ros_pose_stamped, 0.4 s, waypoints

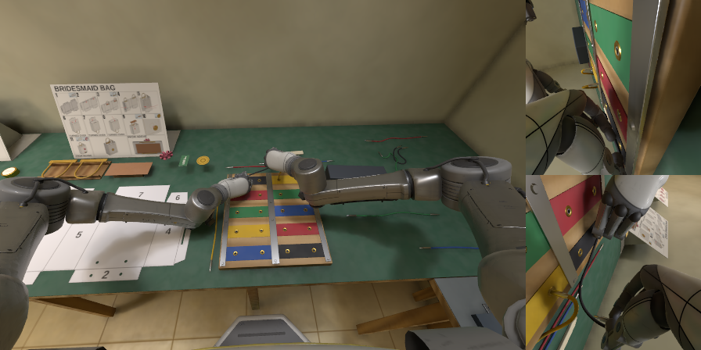R 681 -87 102, 84 -23 -49, 26 96 -1, 0, tips 19 45 123, 19 60 124, 7 48 68, -11 46 61. L 636 71 31, 87 11 -48, -12 99 0, 7, tips 17 -34 122, 19 -68 124, 7 -47 80, -11 -43 71. Base. Head -2 49. Camera 134 -3 628, 66 -3 -75, -4 -100 0
right_pose: {position: {x: 0.6814, y: -0.0873, z: 0.1022}, orientation: {x: 0.113, y: 0.855, z: -0.070, w: 0.501}}
right_gripper: {position: 0.0000}
right_thumb: {thumb_x: 0.0187, thumb_y: 0.0450, thumb_z: 0.1228}
right_index: {index_x: 0.0190, index_y: 0.0605, index_z: 0.1239}
right_middle: {middle_x: 0.0073, middle_y: 0.0483, middle_z: 0.0680}
right_ring: {ring_x: -0.0107, ring_y: 0.0465, ring_z: 0.0607}
left_pose: {position: {x: 0.6359, y: 0.0714, z: 0.0306}, orientation: {x: -0.052, y: 0.859, z: 0.033, w: 0.508}}
left_gripper: {position: 0.0074}
left_thumb: {thumb_x: 0.0169, thumb_y: -0.0337, thumb_z: 0.1225}
left_index: {index_x: 0.0186, index_y: -0.0678, index_z: 0.1241}
left_middle: {middle_x: 0.0071, middle_y: -0.0468, middle_z: 0.0800}
left_ring: {ring_x: -0.0111, ring_y: -0.0430, ring_z: 0.0714}
base: {forward: 0.0000, left: 0.0000, turn_left: 0.000}
head: {pan: -0.040, tilt: 0.848}

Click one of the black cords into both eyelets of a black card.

right_pose: {position: {x: 0.6814, y: -0.0873, z: 0.1023}, orientation: {x: 0.114, y: 0.855, z: -0.070, w: 0.501}}
right_gripper: {position: 0.0003}
right_thumb: {thumb_x: 0.0197, thumb_y: 0.0551, thumb_z: 0.1178}
right_index: {index_x: 0.0210, index_y: 0.0513, index_z: 0.1188}
right_middle: {middle_x: 0.0073, middle_y: 0.0483, middle_z: 0.0688}
right_ring: {ring_x: -0.0107, ring_y: 0.0465, ring_z: 0.0611}
left_pose: {position: {x: 0.6373, y: 0.0714, z: 0.0436}, orientation: {x: -0.052, y: 0.859, z: 0.033, w: 0.508}}
left_gripper: {position: 0.0065}
left_thumb: {thumb_x: 0.0170, thumb_y: -0.0338, thumb_z: 0.1226}
left_index: {index_x: 0.0184, index_y: -0.0672, index_z: 0.1240}
left_middle: {middle_x: 0.0071, middle_y: -0.0468, middle_z: 0.0802}
left_ring: {ring_x: -0.0111, ring_y: -0.0430, ring_z: 0.0715}
